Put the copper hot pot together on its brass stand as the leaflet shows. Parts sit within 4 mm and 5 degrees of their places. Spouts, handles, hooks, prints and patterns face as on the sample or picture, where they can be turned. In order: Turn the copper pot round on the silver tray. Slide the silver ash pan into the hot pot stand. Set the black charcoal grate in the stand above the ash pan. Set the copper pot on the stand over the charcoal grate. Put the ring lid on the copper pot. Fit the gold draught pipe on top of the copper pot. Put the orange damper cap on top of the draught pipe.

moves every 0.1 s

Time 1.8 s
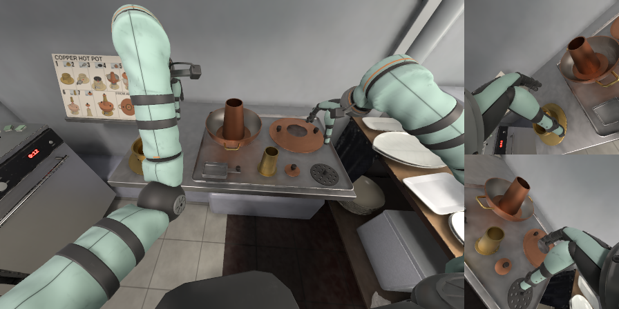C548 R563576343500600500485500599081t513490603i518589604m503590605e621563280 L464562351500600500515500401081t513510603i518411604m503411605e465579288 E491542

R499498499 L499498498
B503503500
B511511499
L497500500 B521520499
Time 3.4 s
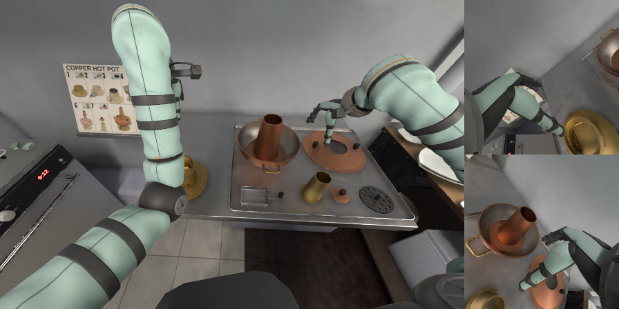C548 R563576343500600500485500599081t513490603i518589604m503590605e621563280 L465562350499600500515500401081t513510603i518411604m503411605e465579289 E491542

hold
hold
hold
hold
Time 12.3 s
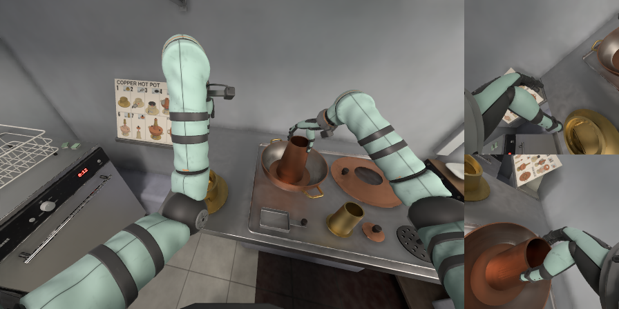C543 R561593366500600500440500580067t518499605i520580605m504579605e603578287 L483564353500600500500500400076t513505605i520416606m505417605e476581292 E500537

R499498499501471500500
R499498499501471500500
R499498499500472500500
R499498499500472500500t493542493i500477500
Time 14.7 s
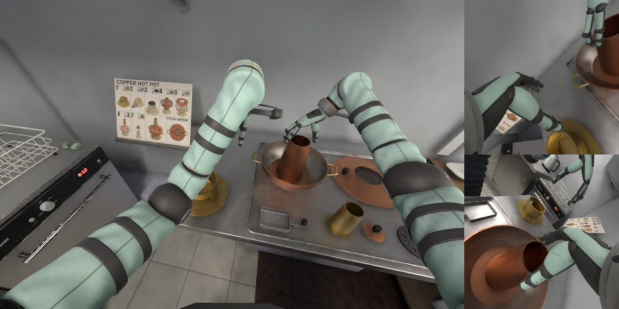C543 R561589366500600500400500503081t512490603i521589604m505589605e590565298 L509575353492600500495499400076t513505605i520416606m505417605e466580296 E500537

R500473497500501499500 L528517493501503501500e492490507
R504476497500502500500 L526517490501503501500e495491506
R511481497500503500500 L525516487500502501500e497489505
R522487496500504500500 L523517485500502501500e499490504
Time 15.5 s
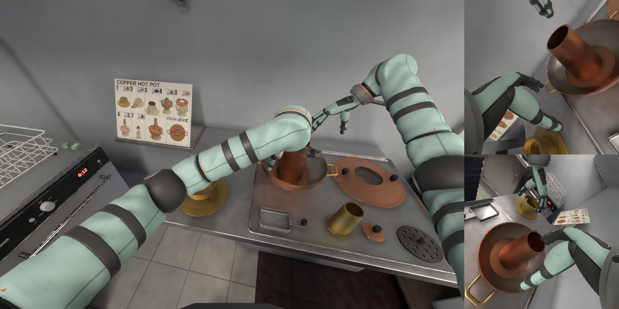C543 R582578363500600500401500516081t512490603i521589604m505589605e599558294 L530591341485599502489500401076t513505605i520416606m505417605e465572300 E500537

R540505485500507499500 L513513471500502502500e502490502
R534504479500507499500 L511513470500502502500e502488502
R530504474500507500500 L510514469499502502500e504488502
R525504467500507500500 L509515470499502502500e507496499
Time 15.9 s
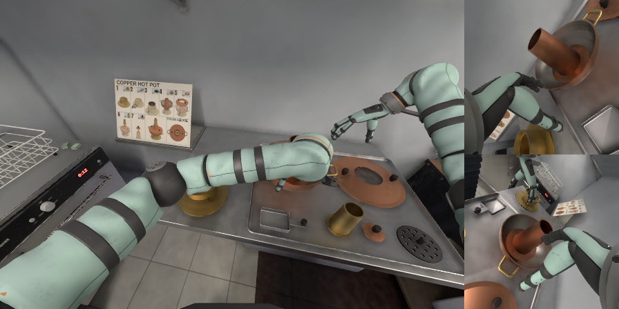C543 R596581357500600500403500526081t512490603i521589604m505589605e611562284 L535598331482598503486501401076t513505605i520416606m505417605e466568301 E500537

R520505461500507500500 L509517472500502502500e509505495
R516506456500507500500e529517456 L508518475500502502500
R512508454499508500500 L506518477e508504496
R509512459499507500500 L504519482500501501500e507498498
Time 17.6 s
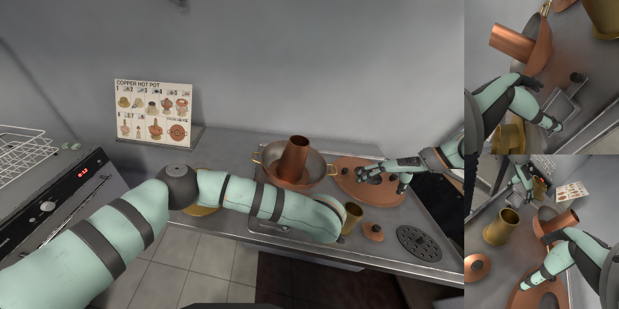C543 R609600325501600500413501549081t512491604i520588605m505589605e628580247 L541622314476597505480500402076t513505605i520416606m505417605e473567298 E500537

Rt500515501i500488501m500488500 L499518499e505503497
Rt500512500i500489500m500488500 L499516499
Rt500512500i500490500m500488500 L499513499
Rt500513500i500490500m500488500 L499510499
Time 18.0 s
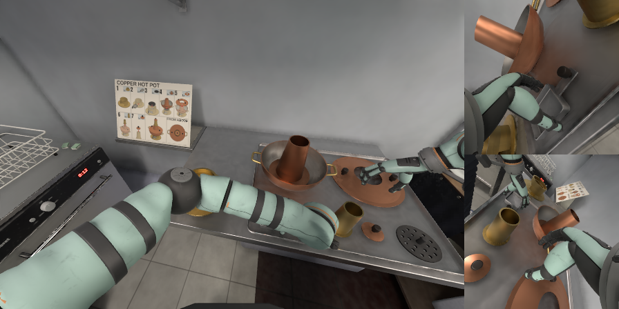C543 R609600325501600500413501549056t513506605i520575606m505576605e628580247 L541630314476597505480500402076t513505605i520416606m505417605e474569297 E500537

Rt500507500i500489500m500488500
Rt500504500i500490500m500495500 L499500499
Rt500503500i500495500m500495500
Ri500498499
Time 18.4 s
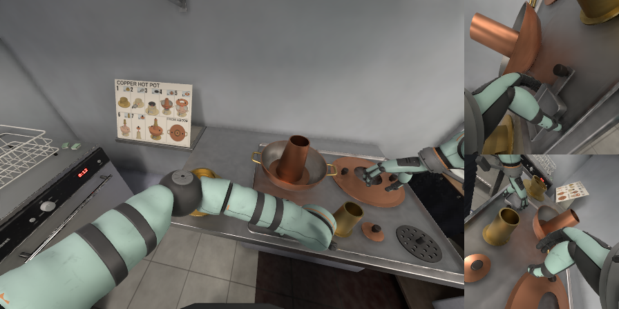C543 R609600325501600500413501549034t512516605i520562606m505564605e628580247 L541632314476597505480500402076t513505605i520416606m505417605e474570297 E500537

Rt501516497i499493498m500491498
Rt500502500i500498500m500499500 Lt500495500i500504500m500505500
Rt501512497i500493499m500494498
Rt500493501i501503501m500502501 Lm500505500
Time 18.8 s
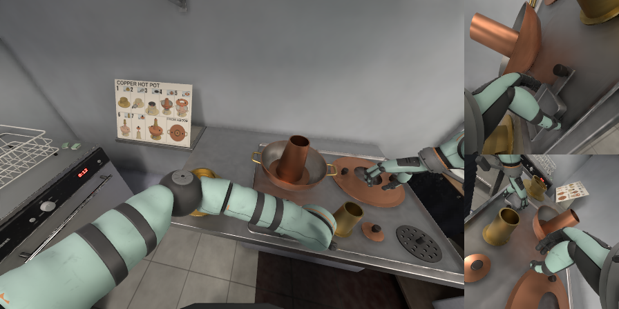C543 R609600325501600500413501549022t513524604i520558605m505559605e628580247 L541632314476597505480500402069t513501605i520419606m505420605e474570297 E500537

Rt500494501 Lt500496500i500503500m500505500
Lt500495500i500503500m500505500
Li500504500m500505500
Lt500501500m500499500
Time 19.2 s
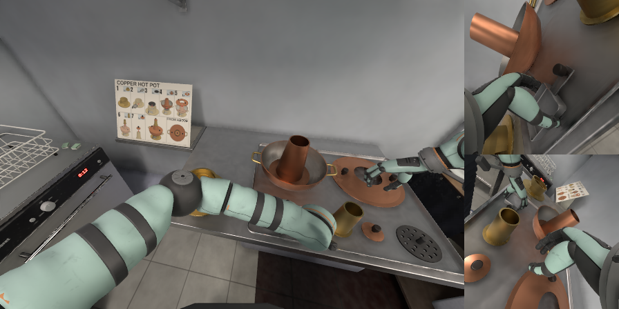C543 R609600325501600500413501549029t513518605i520561605m505560605e628580247 L541632314476597505480500402063t513499604i520423606m505423605e474570297 E500537

Lt500497500i499500500m500501500
Lt500488500i499503500m500505499
Lt500478499i499507500m500510499
Lt500477499i500509501m500511499
Lt500477498i500511500m500513499
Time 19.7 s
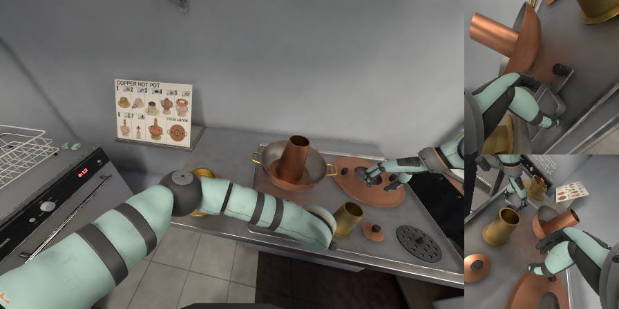C543 R609600325501600500413501549030t513518605i520561605m505560605e628580247 L541632314476597505480500402061t513497604i520423605m505423605e474570297 E500537

hold
Lt501478498
hold
L499493499
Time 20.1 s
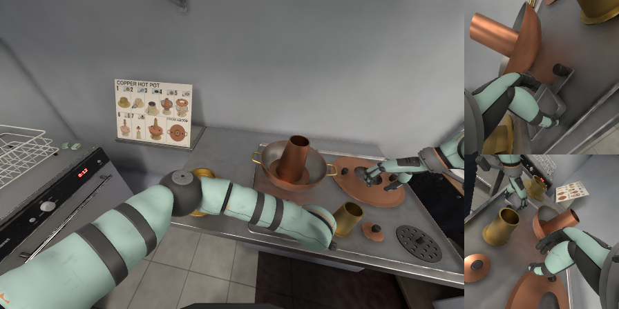C543 R609600325501600500413501549030t513518605i520561605m505560605e628580247 L541632314476597505480500402061t513497604i520424605m506424605e474570297 E500537

L499484499500501500500
L497474499500505500500e495482507
L495465499500511500500e488474511
L491461500500514500500
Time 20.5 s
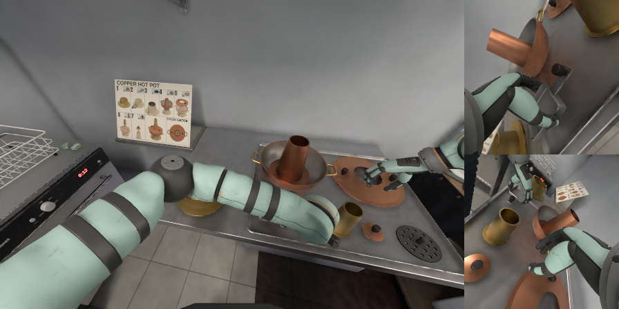C543 R609600325500600500413500549030t513518605i520561605m505560605e628580247 L539620314477597508468500405061t513497604i520424605m506424605e470563300 E500537

L487463502500515500500
L483467506500515500500
L478471510500514501500
L473476514500514501500
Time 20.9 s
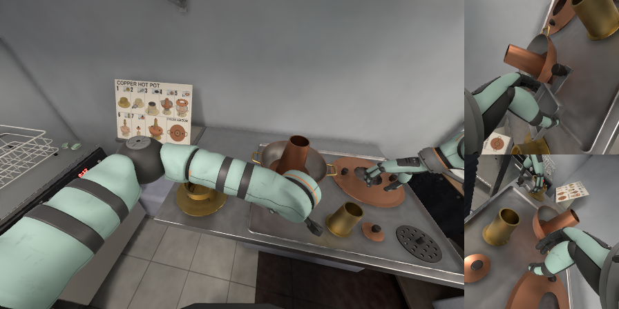C543 R609600325500600500413500549030t513518605i520561605m505560605e628580247 L532607318479597513448500415061t513497604i520424605m506424605e457556305 E500537

L468481517500516500500
L464485518500517500500
L461489517500516500500
L460493514500515500500
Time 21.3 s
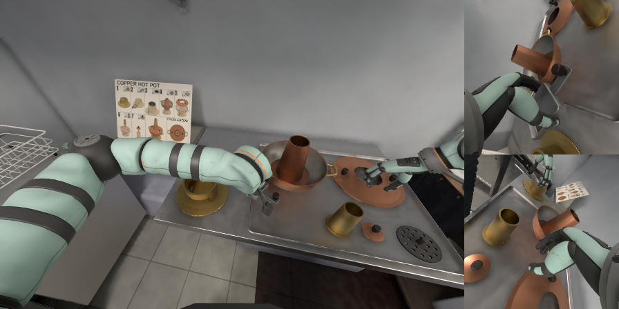C543 R609600325500600500413500549030t513518605i520561605m505560605e629580247 L516601326483597518428500430061t513497604i520424605m506424605e435556306 E500537

L461497508500515500500
L462500501500514501500
L462502494500514501500
L462505487500515500500
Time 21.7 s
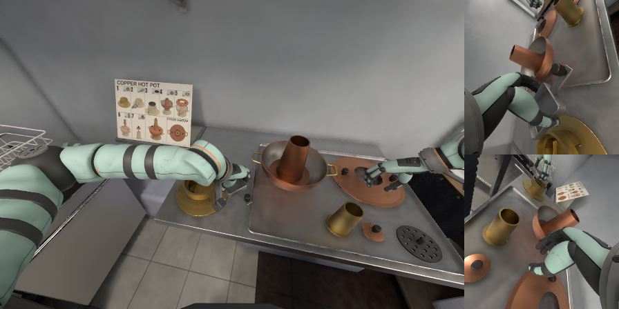C543 R609600324500600500413500549030t513518605i520561605m505560605e629580247 L500602326487597521415500448061t513497604i520424605m506424605e414558301 E500537

L460509480500516500500
L459512475499517501500
L461514470499518501500
L464516469500518500500
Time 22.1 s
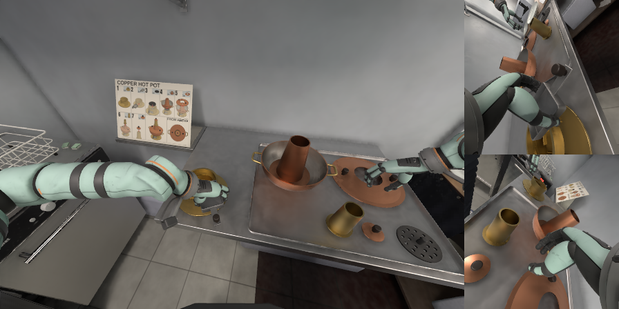C543 R610600325500600500413500549030t513518605i520561605m505560605e629580247 L483608315493597524404500473061t513497604i520424605m506424605e393560289 E500537

L466519472500517500500
R499498499 L469521477499516501500
L475523483499514501500t502477498m499512498
L480524490499513500500
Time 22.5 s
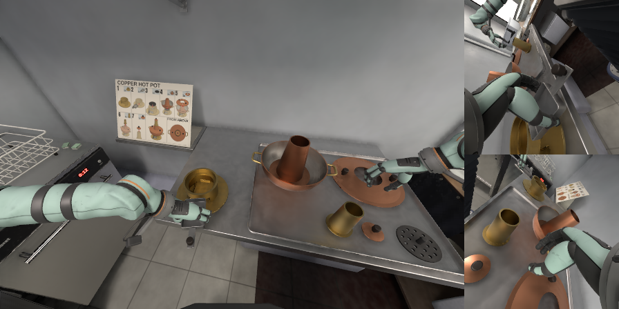C543 R610600325501600500413500549030t513518605i520561605m505560605e629580248 L471618306499597525400500496061t513497605i520424605m505424605e381561276 E500537

L485525496499512500500
L489524501500511500500
L494521505500509500500
L497515505500507501500
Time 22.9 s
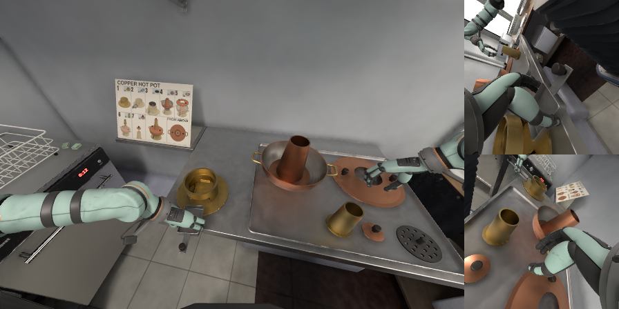C543 R610600325501600500413501549030t513518605i520561605m505560605e629580247 L467629307503597524401500511061t514497605i520424605m505424605e379564273 E500537

hold
L499500500501501500500
hold
hold
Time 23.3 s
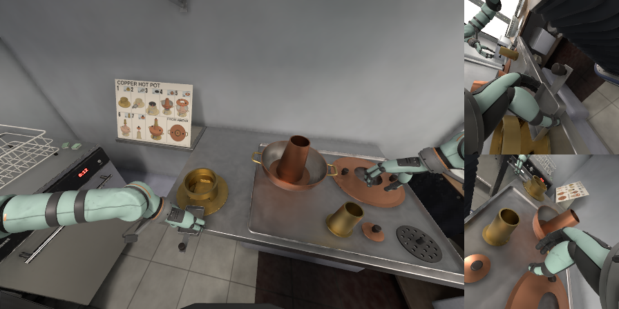C543 R610600325501600500413501549030t513518605i520561605m505560605e629580247 L467630308503597525401500513061t514497605i520424605m505424605e380564274 E500537

L501500505501501500500
L502502512503502500500
L502501516t500477498m500512499
L502499517501501500500
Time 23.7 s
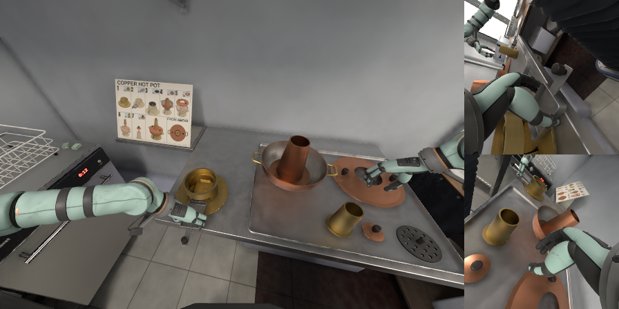C543 R610600325501600500413501549030t513518605i520561605m505560605e629580247 L468631313504596527401499515061t514497605i520424605m505424605e382566276 E500537

L502498517
L502498517
L502498517
L502498518
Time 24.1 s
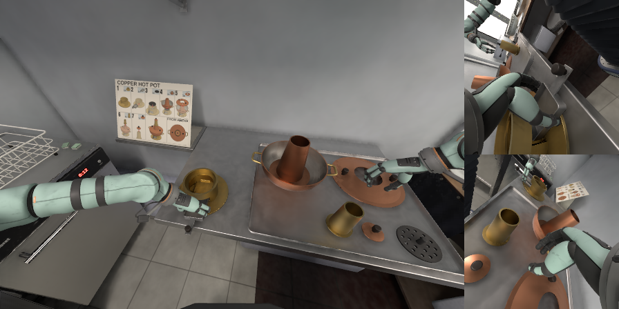C543 R610600325501600500413501549030t513518605i520561605m505560605e629580247 L469631322504596527401499516061t514497605i520424605m505424605e385567279 E500537

L502498517
L501498515t499478498
L500498508
hold
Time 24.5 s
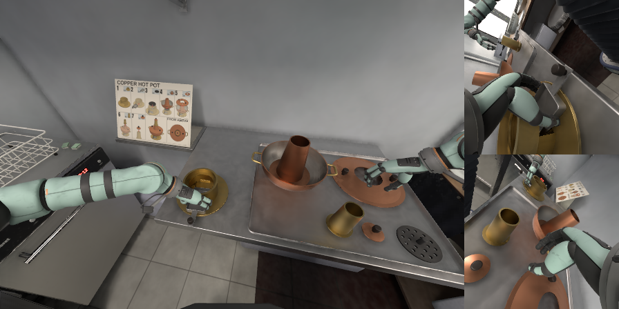C543 R610600325501600500413501549030t513518605i520561605m505560605e629580247 L470631327504596527401499516061t513497604i520424605m505424605e387567282 E500537

hold
hold
hold
hold
L501499500
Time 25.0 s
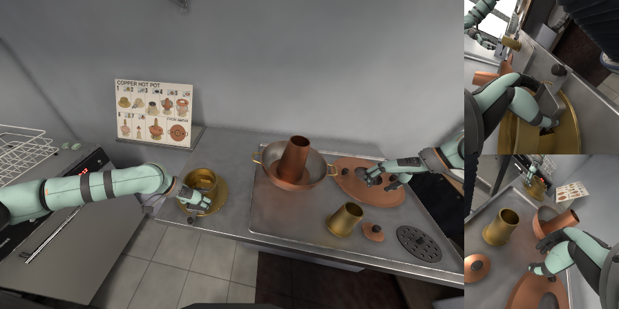C543 R610600325501600500413501549030t513518605i520561605m505560605e629580247 L470631327504596527401499515061t513497604i520424605m505424605e387567282 E500537

hold
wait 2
Lt500488500i500505500m500506499
Lt499500500i500501500m500501500
Lt500501500i500499500m500499500
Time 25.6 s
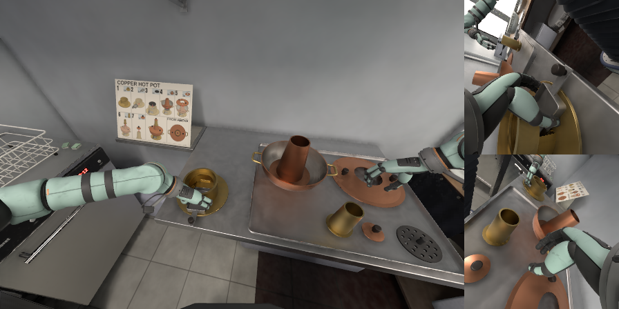C543 R610600325501600500413501549030t513518605i520561605m505560605e629580247 L470631327504596527401499515062t513498604i520423605m505424605e388568282 E500537

Lt500501500i500498500m500498500
Lt500501500i500497500m500497500
Lt500502500i500497500m500497500
Lt500508500i500492500m500492500
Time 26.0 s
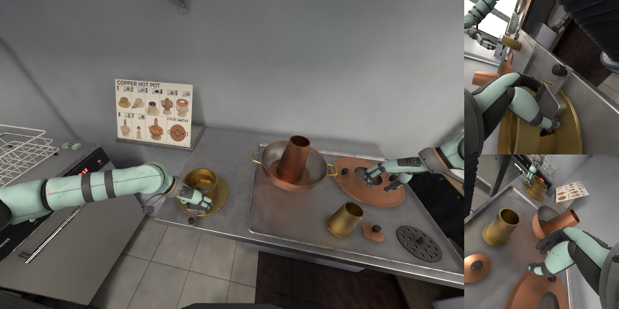C543 R610600325501600500413501549030t513518605i520561605m505560605e629580247 L470631327504596527401499515067t513501604i520421605m506421605e388568282 E500537

Lt500507500i500494500
Lm500495500
Lt500501500
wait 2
L499499498
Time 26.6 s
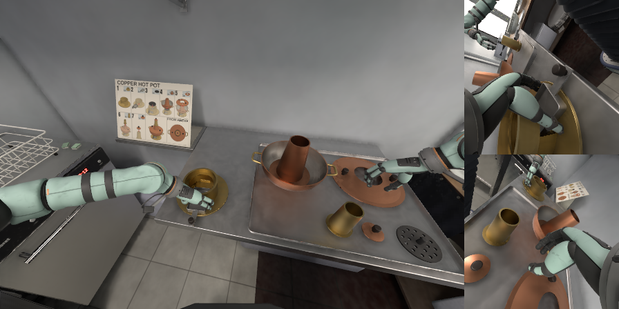C543 R610600325501600500413501549030t513518605i520561605m505560605e629580247 L470631327504596527401499515080t513507604i520415605m506415605e388568282 E500537

hold
L499499498
L499498498
L499498498
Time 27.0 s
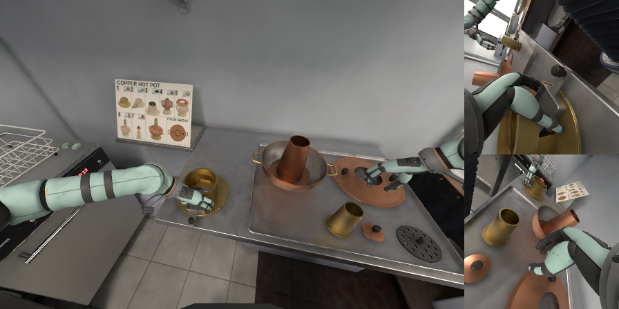C543 R610600325501600500413501549030t513518605i520561605m505560605e629580247 L470631327504596527401499515080t513507604i520415605m506415605e388568282 E500537

L499499498
L498499493499499500500
L497498485
L496498475498499500500
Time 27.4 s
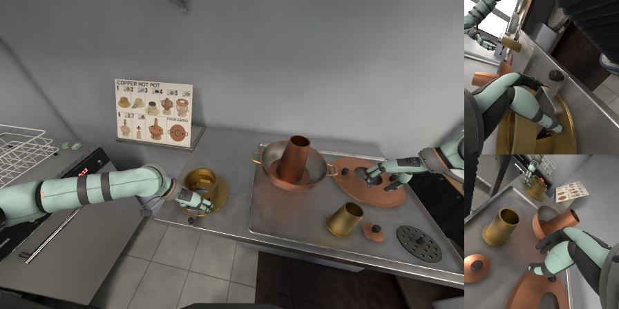C543 R610600325501600500413501549030t513518605i520561605m505560605e629580247 L469631324503596526401499515080t513507604i520415605m506415605e386567281 E500537

L493499466498499499500
L490499463499499499500
L488499464
L487499469
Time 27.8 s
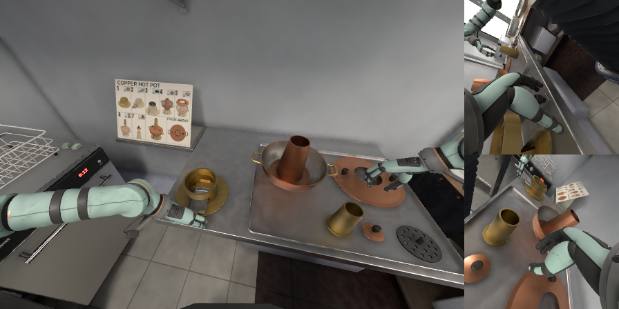C543 R610600325501600500413500549030t513518605i520561605m505560605e629580247 L466631309504597525401500513080t513507604i520415605m506415605e379565273 E500537

L484499478
L482499487
L481499494
L484499501
